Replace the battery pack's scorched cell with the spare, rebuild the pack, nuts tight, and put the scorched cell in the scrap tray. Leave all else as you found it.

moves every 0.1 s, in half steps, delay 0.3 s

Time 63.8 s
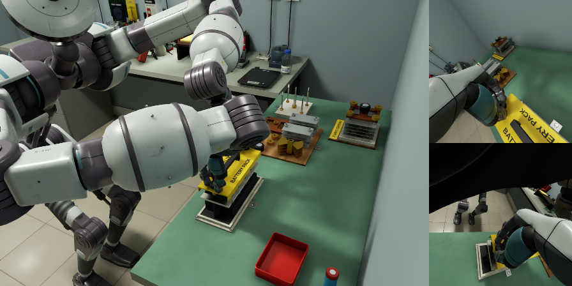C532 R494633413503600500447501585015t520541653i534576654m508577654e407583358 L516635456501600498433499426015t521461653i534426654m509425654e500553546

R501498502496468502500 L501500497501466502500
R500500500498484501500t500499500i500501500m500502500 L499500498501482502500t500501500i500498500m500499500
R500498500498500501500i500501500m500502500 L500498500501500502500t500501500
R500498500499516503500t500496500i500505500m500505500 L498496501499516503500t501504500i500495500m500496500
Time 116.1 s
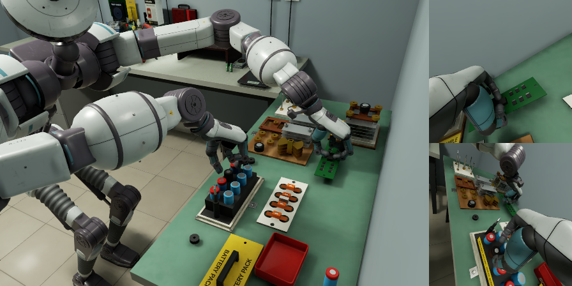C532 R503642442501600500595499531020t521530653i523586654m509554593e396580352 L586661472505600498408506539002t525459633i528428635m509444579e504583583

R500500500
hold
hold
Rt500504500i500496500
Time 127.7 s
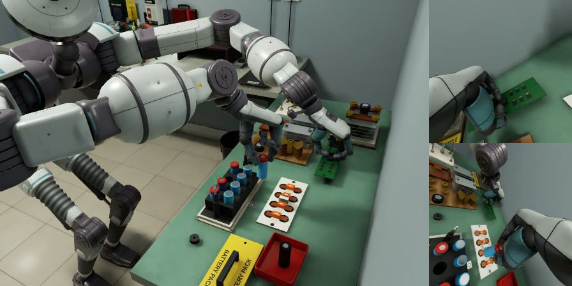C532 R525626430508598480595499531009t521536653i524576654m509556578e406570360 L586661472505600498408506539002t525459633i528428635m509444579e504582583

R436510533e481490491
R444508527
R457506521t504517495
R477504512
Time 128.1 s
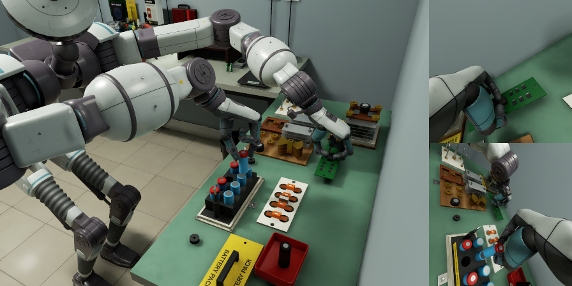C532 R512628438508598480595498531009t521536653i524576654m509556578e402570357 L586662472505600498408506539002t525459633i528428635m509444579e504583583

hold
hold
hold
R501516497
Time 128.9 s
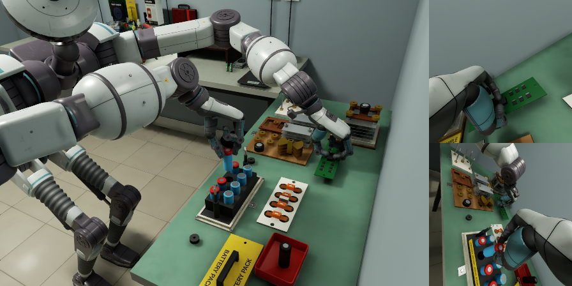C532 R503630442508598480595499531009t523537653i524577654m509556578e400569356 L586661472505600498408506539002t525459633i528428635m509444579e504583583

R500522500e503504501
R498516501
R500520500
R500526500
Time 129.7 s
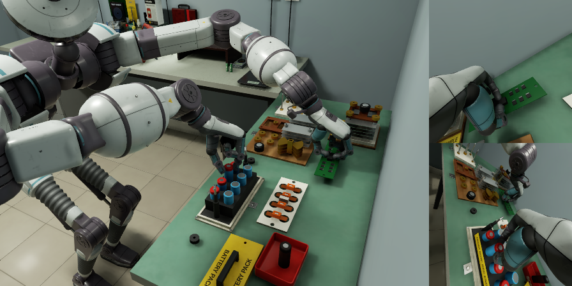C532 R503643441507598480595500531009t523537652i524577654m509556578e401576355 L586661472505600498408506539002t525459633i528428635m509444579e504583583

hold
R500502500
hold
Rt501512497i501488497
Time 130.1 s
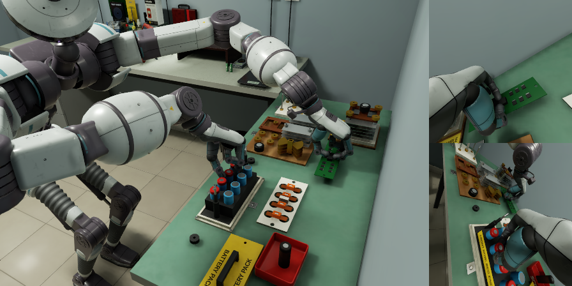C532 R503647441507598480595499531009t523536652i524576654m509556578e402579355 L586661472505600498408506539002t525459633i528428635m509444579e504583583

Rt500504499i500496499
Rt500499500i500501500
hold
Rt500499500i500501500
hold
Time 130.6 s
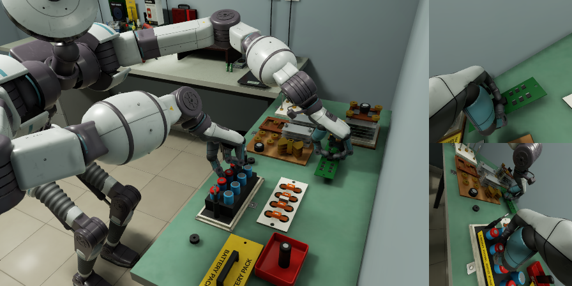C532 R503647441507598480595499531011t522535652i524578655m509556578e402579355 L586661472505600498408506539002t525459633i528428635m509444579e504583583

Rt501497500i500503500
Rt500494500i499507500m500499504
Ri499507500m500498508
Rt499497501m500498509
R500498500t499500501m500499509
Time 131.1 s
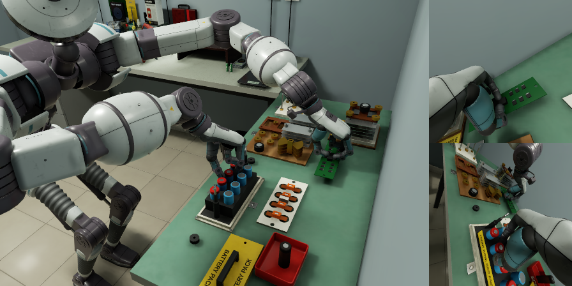C532 R503648441507598480595500531013t522534653i524579655m509556578e402579355 L586662472505600498408506539002t525459633i528428635m509444579e504583583

R500484500m500500503
R500466500t499499500i499502500m500500503e496476502
R500448500t500499500m500501503e495464504
R503442501500502500500
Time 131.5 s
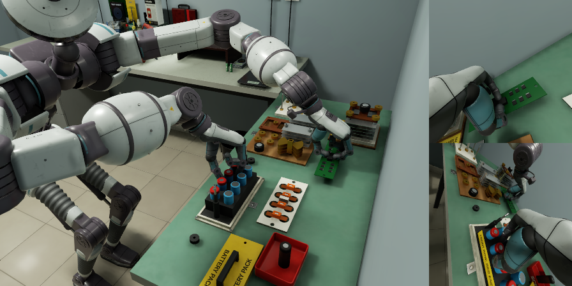C532 R503647441507598480595500531021t522529653i523586655m509553588e402579355 L586662472505600498408506539002t525459633i528428635m509444579e504583583

R519446494502512499500
R542458486506524499500
R568476476511538500500
R582492472513548499500e545500528
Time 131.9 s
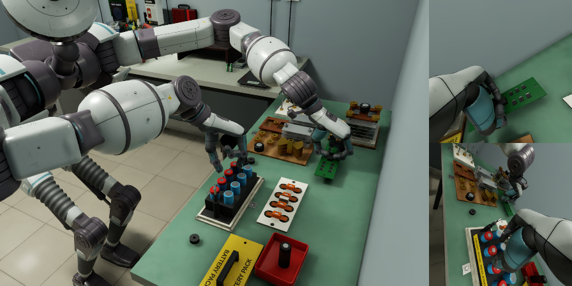C532 R503638441507598480595499530022t521528653i522588655m509554592e401573356 L586661472505600497408506539002t525459633i528428635m509444579e504582583

R589502469514552498500e550500534
R591502468514554496500e555502539
R585504471514554496500e551510536
R577510472512552497500e552516538
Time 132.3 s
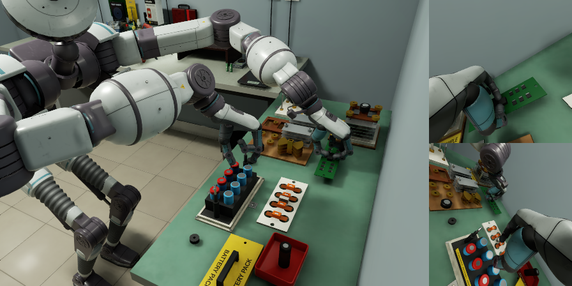C532 R515633437503599486600498507023t521528653i522588655m509554592e407572359 L586662472505600498408506539002t525459633i528428635m509444579e504583583

R568524476512544497500e546520534
R558546478508536499500e539528529
R539570485504522498500e528536518
R523586492e520544511
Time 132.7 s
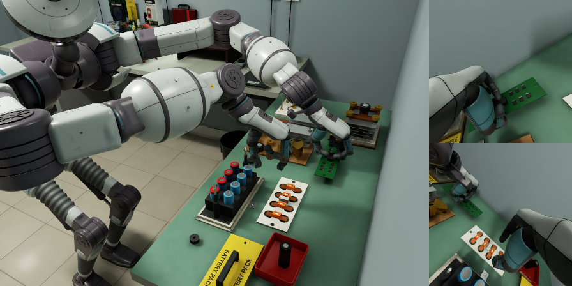C532 R532633432500600496595498470023t521528653i522588655m509554592e417574367 L586661472505600498408506539002t525459633i528428635m509444579e504583583

R509576496e507538501
R502556499e504530500
R500526500e499512498
R498512501
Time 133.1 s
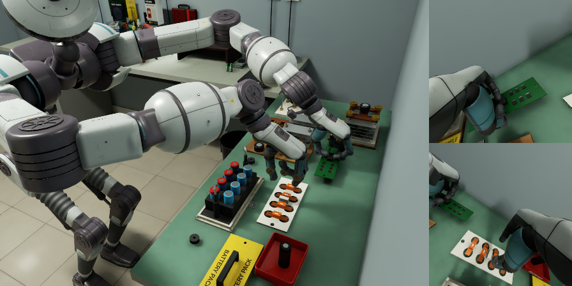C532 R541646429500600500589500454023t521528653i522588655m509554592e424581371 L586662472505600498408506539002t525459633i528428635m509444579e504583583

hold
hold
R500516500
R502530499500498500500
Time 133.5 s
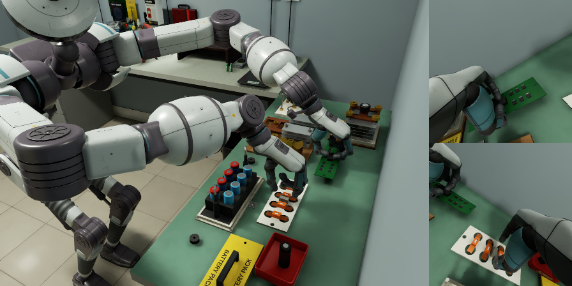C532 R541653428501600500589499454023t521528653i522588655m509554592e424584371 L586661472505600498408506539002t525459633i528428635m509444579e504583583

R502536499
R502526499
R498516501
hold
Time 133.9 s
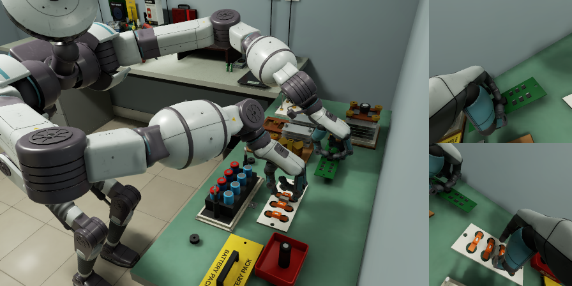C532 R541657428501600500589499455023t521528653i522588655m509554592e425586371 L586662472505600498408506539002t525459633i528428635m509444579e504583583

hold
hold
Rt500503500i500498500
Rt500506500i501495500
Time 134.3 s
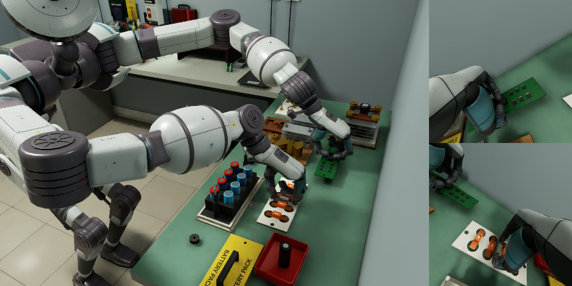C532 R541660428501600500589499455023t521528653i522588655m509554592e425588371 L586661472505600498408506539002t525459633i528428635m509444579e504583583

Rt500509500i501491500
Rt500511500i501490500
Rt500502499i500498499
Rt501505498i501496498m500500498
Rt501509497i502491497m500499496
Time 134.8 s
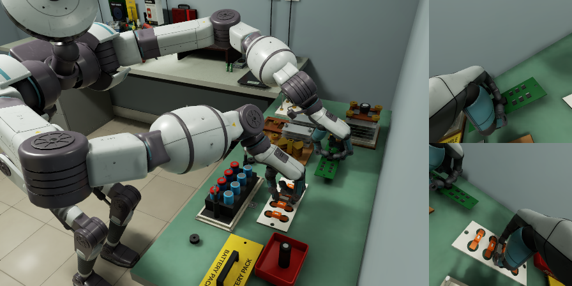C532 R541660428501600500589499455013t521535654i523582655m509554593e425588371 L586662472505600498408506539002t525459633i528428635m509444579e504583583

Rt501512497i502489497
R500496500m500500496
R500486500m500500496
R500472500m500500496e497480499
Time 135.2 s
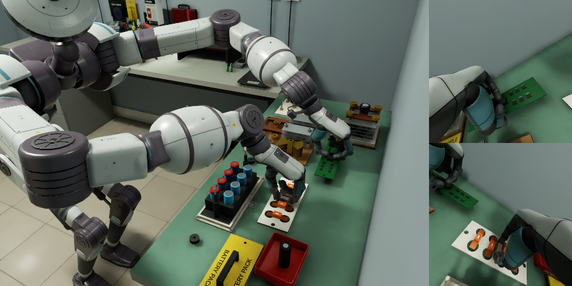C532 R541660428501600500589499455009t522537653i524579654m509554590e425588371 L586662472505600498408506539002t525459633i528428635m509444579e504583583

R500456500m500500496e498470501
R500440500e496466500
R500420500m500500496e493462499
R498404501e495452502
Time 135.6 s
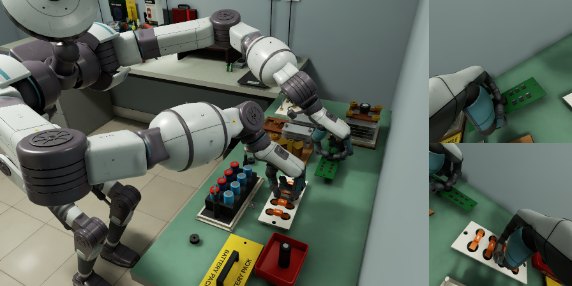C532 R541656428501600500589499455008t521538653i524579654m509554585e424587371 L586662472505600498408506539002t525459633i528428635m509444579e504583583

R494398501m500501497e488450499
R489400500e486450498
R471420500e477460488
R454444501m500501499e469470481
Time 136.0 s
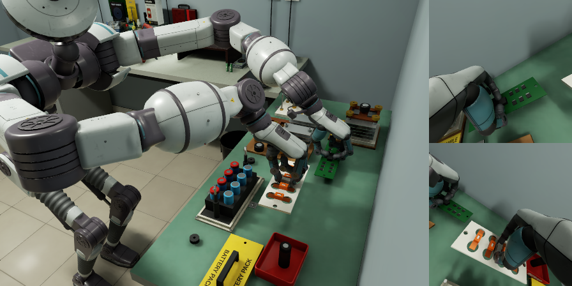C532 R541640428501600500589499455008t521538653i524579654m509554581e423579371 L586662472505600498408506539002t525459633i528428635m509444579e504583583

R439472501e464486472
R435488501e460490470
R429500499e457492469
R432502500
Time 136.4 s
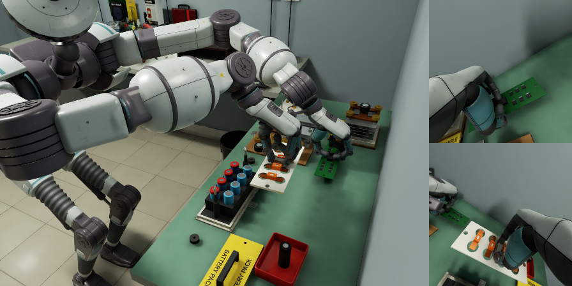C532 R534625429501600500589499455009t521538653i524579654m509556579e419571369 L586662472505600498408506539002t525459633i528428635m509444579e504583583

R442504502
R454502501
R474500501
hold
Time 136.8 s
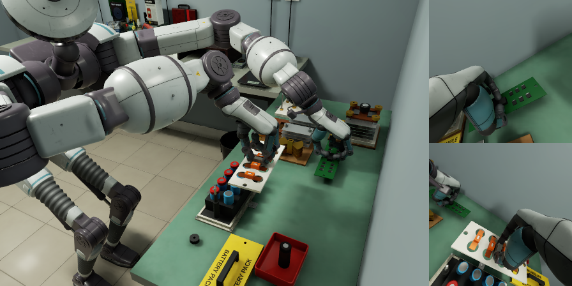C532 R520625429502600500589498455009t521538653i524579654m509556579e411569363 L586662472505600498408506539002t525459633i528428635m509444579e504583583

hold
hold
hold
R482500508500502500500
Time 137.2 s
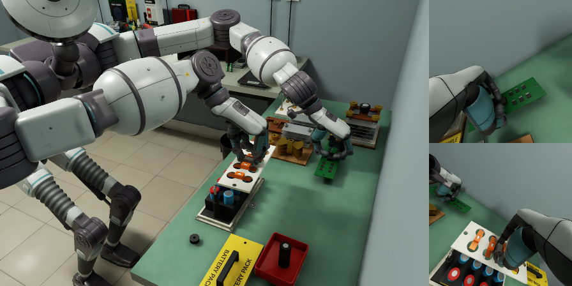C532 R516625429501600500589499455009t521538653i524579654m509556579e407570360 L586661472505600498408506539002t525459633i528428635m509444579e504583583

R462502519500504500500e492492497
R450504525500506500500e489492494
R450502525500506500500t503511497i501490498e493490499
R462508519
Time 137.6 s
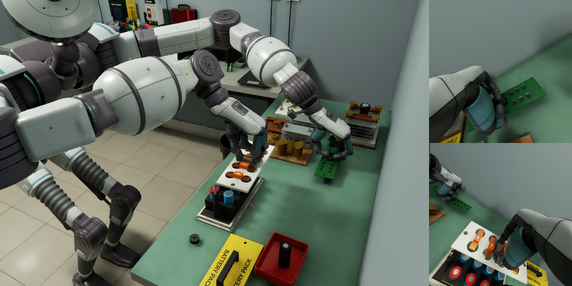C532 R514625430501600500589499454009t521538653i524579654m509556579e407570360 L586662472505600498408506539002t525459633i528428635m509444579e504583583

R479514512499502503500
R491524504
R498528501
R500534500500500500500
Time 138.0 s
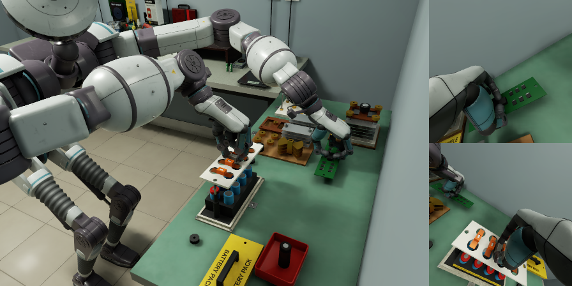C532 R505627434502600500587499451009t523538653i523580654m509556579e405568359 L585661472505600497408506539002t525459633i528428635m509444579e504582583

R500546500t500510497
R501548497
hold
hold
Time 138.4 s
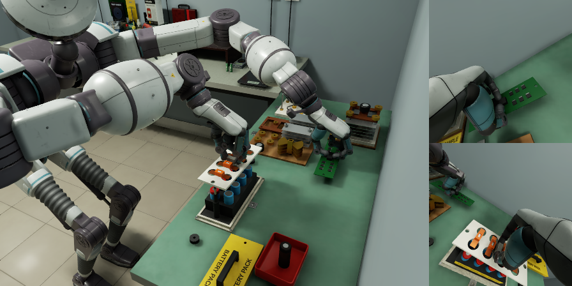C532 R504629435502600499587498451009t523539652i523580654m509556579e405570359 L585661472506600497408506539002t525459633i528428635m509444579e504582583

R502550499e505512498
R501554497500498504500e504514500
R501560497500496504500
R505506498501500502500 L505508498
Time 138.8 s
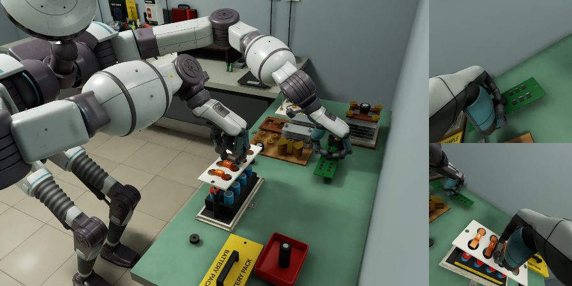C532 R504629435503600500587497451009t523538652i523579654m509556579e405571359 L585661472506600497408506539002t525459633i528428635m509444579e504583583

R506504499500502504500
R507506501
hold
hold
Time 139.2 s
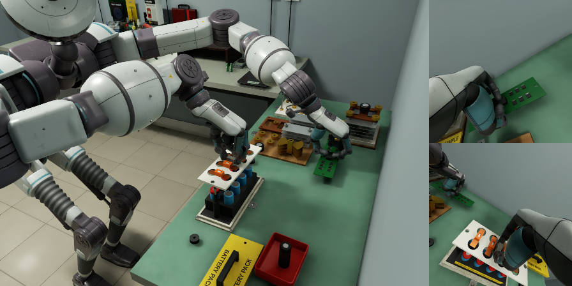C532 R505628435503600500587497451009t522538652i523580654m509556579e405570359 L585662472505600498408506539002t525459633i528428635m509444579e504583583

hold
R500504500499500503500 L502502499
R500510500
R500512500
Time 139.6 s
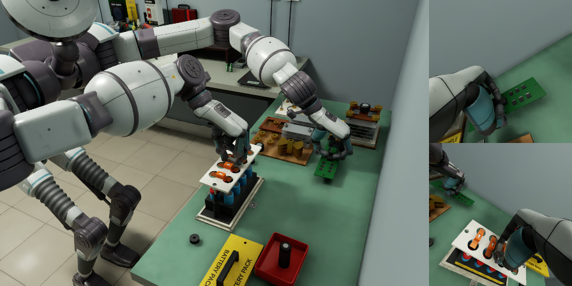C532 R505630435502600500587498451009t522538652i523580655m509556579e406570359 L585661472505600497408506539002t525459633i528428635m509444579e504583583

R500512500
R500512500
R501512502498500501500
R500510500
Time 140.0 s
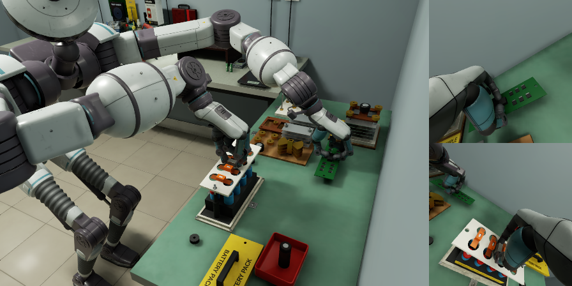C532 R505631435501600499587499451009t521538652i523580655m509556579e406571359 L586662472505600498408506539002t525459633i528428635m509444579e504583583

R500510500
R500510500
R500510500t502511498e503498503
hold
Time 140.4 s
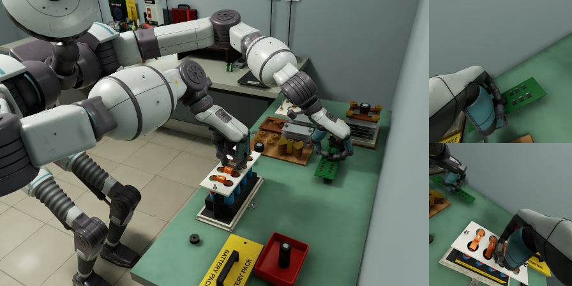C532 R505634435500600499587499451009t521538652i523580655m509556579e407572360 L586662472505600498408506539002t525459633i528428635m509444579e504583583

R500498500
hold
hold
hold
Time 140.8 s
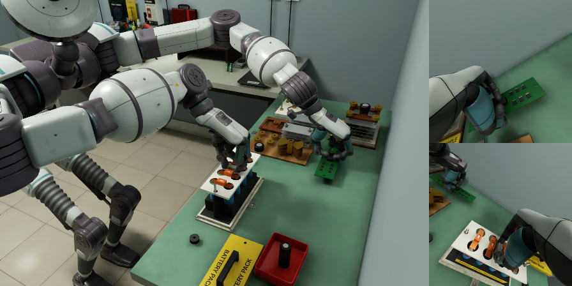C532 R505636435500600498587499451009t522538652i523580655m509556579e407572360 L586662472505600498408506539002t525459633i528428635m509444579e504583583

hold
R497500499499498498500t503511497
R496502500500496496500
R496504500
R497506499
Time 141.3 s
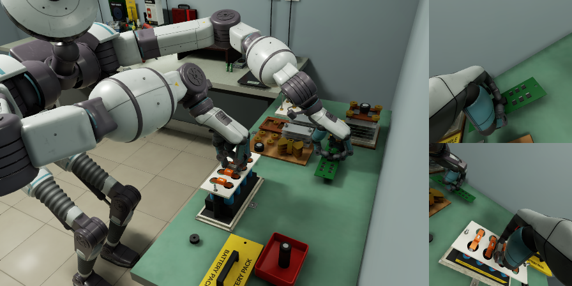C532 R505635435500600499587499451009t522539653i523580655m509556579e407572360 L586662472505600498408506539002t525459633i528428635m509444579e504583583

R502504499
R504504498
R503502501
R499502503
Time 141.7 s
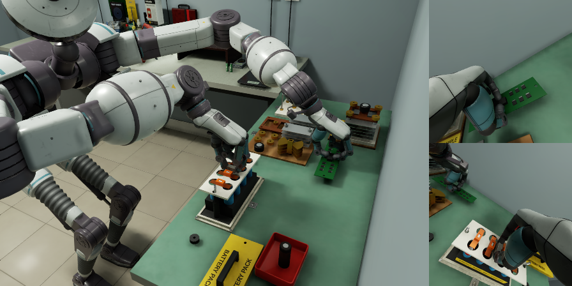C532 R504636435502600499588497452009t523539653i523580655m509556579e406573359 L586662472505600498408506539002t525459633i528428635m509444579e504583583

R496500502
R496502502
R497502499
R499502498
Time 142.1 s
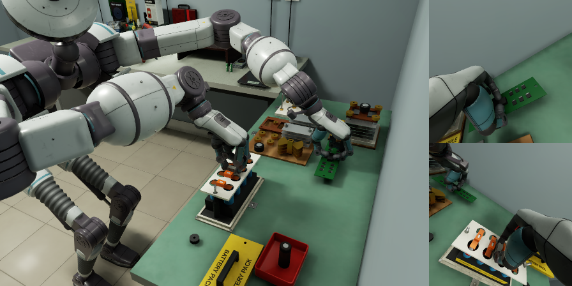C532 R504637435502600499588497452009t522539653i523580655m509556579e406574359 L586662472505600498408506539002t525459633i528428635m509444579e504583583

R501500497
R502502499
R503506501
R501510502
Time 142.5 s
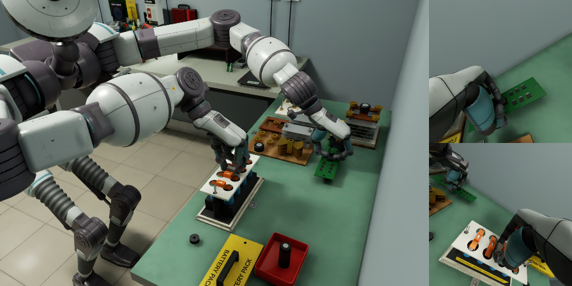C532 R504637435502600499588497452009t522539653i523580655m509556579e405574358 L586662472505600498408506539002t525459633i528428635m509444579e504583583

R498512501
R498512501
R500510500
R500510500
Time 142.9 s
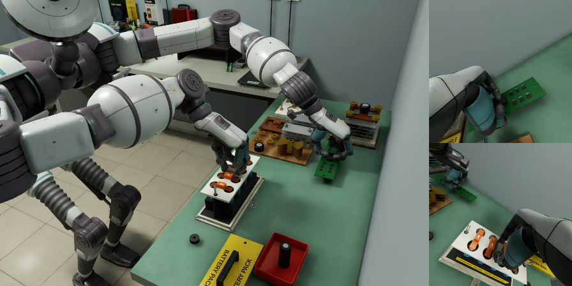C532 R504638435502600499588497452009t522539653i523580655m509556579e406575358 L586662472505600498408506539002t525459633i528428635m509444579e504583583

R500510500
R500510500
R500508500
R500506500e501494502
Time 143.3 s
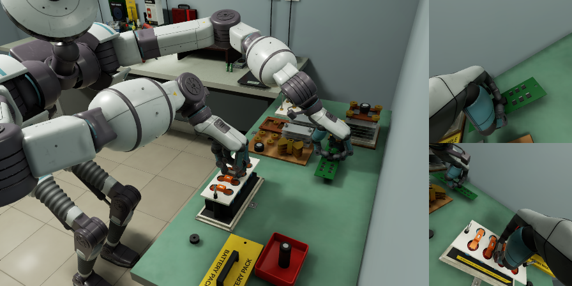C532 R504641435502600499588498452009t522539653i523580655m509556579e406576358 L586662472505600498408506539002t525459633i528428635m509444579e504583583

R500504500t504511497i501490497e501494502
R500502500
hold
hold
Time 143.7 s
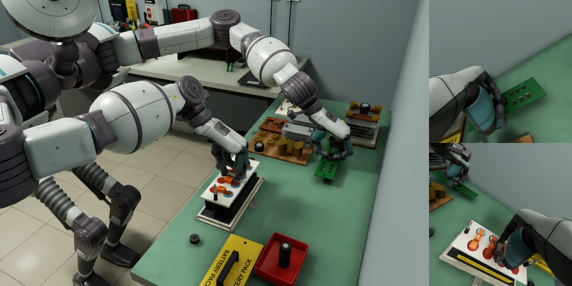C532 R504643435502600499588497452009t522539653i523580655m509556579e406577358 L586662472505600498408506539002t525459633i528428635m509444579e504583583

R500502500t503508498i501493498
Rt501503499i500498499
Rt500499500i500501500
hold
Rt500499500
Rt500499500i500501500
Rt500497500i499503500
Rt500492500i499507500m500499504
Rt499490500m500500507
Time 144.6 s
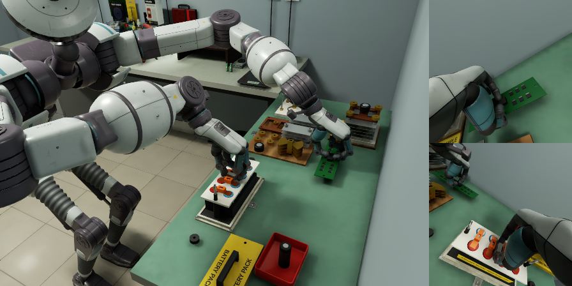C532 R504643435502600499588497452011t523537653i523581654m509556579e406576358 L586662472505600498408506539002t525459633i528428635m509444579e504583583

Rt499490500m500500507
R500498500t499493500m500500507
R500482500t499496501m500499506
R500460500t500501501m500500503
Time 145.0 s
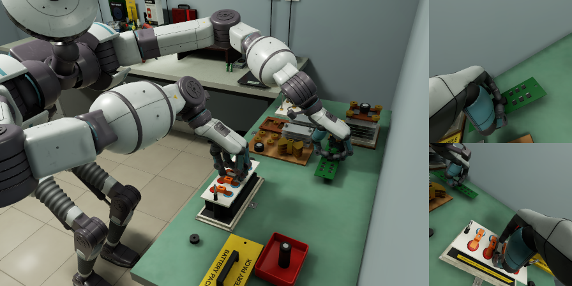C532 R504643435502600499588497452022t522529653i522588654m509555584e406577358 L586662472505600498408506539002t525459633i528428635m509444579e504583583

R500438500t500503500m499500503
R499428494t500504500e487460501
R498432466m500500502
R499444435i500499500 L500496500
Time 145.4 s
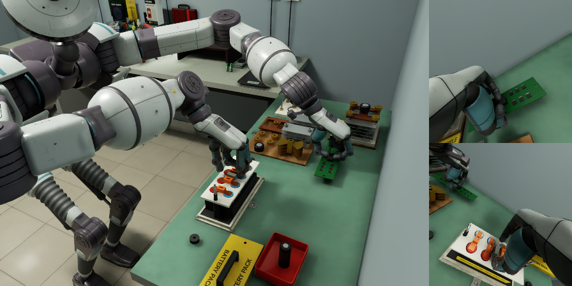C532 R504638435502600499588497452026t521525653i522589654m509555590e406575358 L586662472505600498408506539002t525459633i528428635m509444579e504583583

R498468407m500500501 L499474498
R496490394501498502500e430508461 L499450498
R494502389e428514462 L500426500
R495500391e430514466 L498416501501502502500
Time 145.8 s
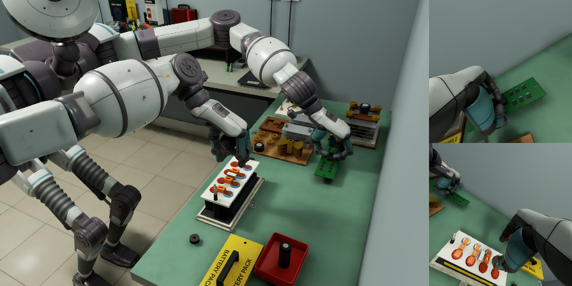C532 R504625426502600498588497452023t521528653i522589654m509555592e400569356 L586661472505600497408506539002t525459633i528428635m509444579e504583583

R495500391e434516470 L496414500
R495498391500498500500e438514475 L493414494e494464501
R497500390e442514478 L476424486t501495499e493460499
R497500392e451514483 L458434475
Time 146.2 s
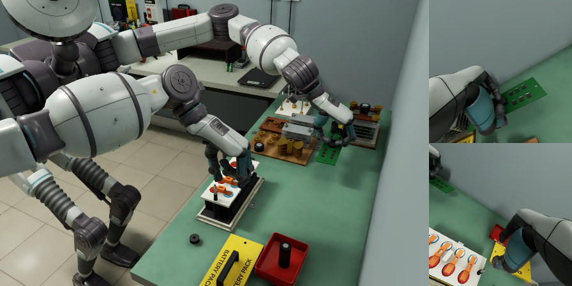C532 R503625404501600499588498453023t521528653i522588654m508555593e386572349 L585647472505600498408506540002t525459633i528428635m509444579e503578584

R495512395500500500500e453518484 L441462465
R495524401e459520486 L431482459
R497554429500498500500 L427496454
R500576461 L425500455
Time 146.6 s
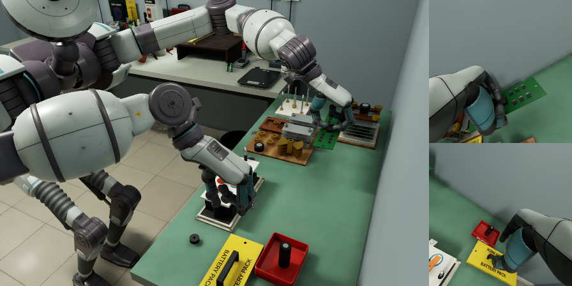C532 R502625382501600499589499454023t521528653i522588654m508555593e374575344 L579632468505600498408505540003t525460633i528428635m509444579e502570584

R500576485500500500500 L425502455
R501552497 L425502455e503488477
R501524502 L425500455e502484475
R499508503 L423498456e502484471
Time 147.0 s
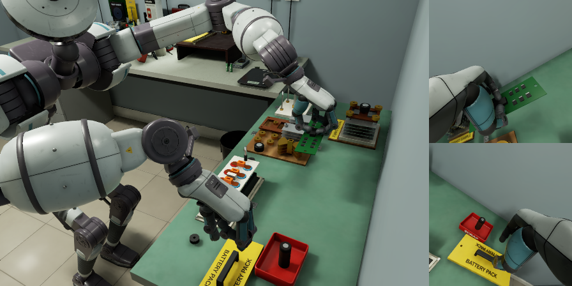C532 R501636369500600500589499455023t521528653i522588654m508555593e368580342 L564631459505600498408505540003t525460634i528428635m509444579e502567582

L424500457e503488468
R500500500 L426502457e503488468
L428502456e503488463
L431502459e503490463
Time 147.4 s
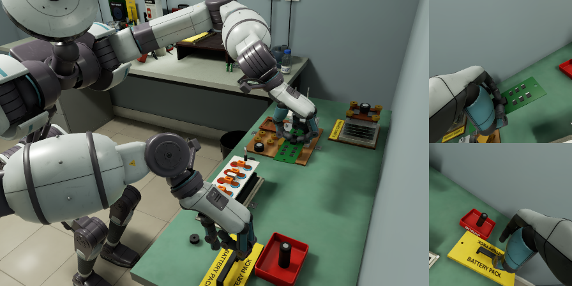C532 R501641369501600500589499455023t521528653i522588654m508555593e368584342 L549631450505600497408506539003t525460634i528428635m509444579e502565577

L439504462e503490462
L446504467
L449506470
L450506472
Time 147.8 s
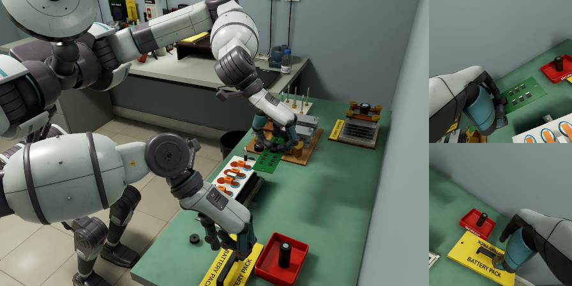C532 R502641369501600499589499455023t521528653i522588654m508555593e368584342 L534631442505600498408505540003t525460634i528428635m509444579e503562570

L452508471
L451510469e501492467
L455508472e500492465
L462506478e500494470
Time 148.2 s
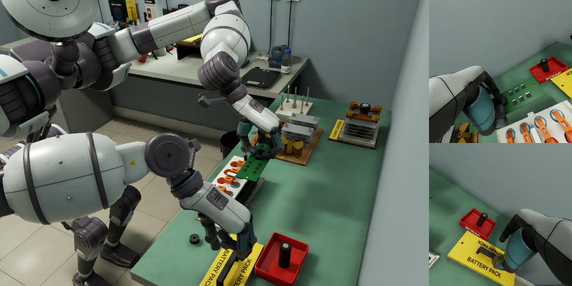C532 R502641369501600499589499455023t521528653i522588654m508555593e368584342 L524633436505600498408505540003t525460634i528428635m509444579e503561563

L476502486e500496485
hold
hold
hold
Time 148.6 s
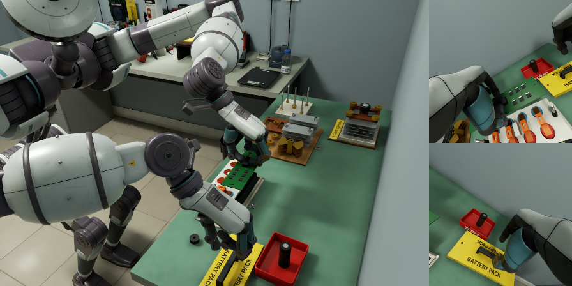C532 R502641369501600499589499455023t521528653i522588654m508555593e368583342 L515634430505600498408505540003t525460634i528428635m509444579e503560557

hold
Rt500496501i500506502m500500505 L500500500
Rt500483502i502518503m499505526
Rt500469501i505529501m498533552
Rt500465498i508531498m499563554
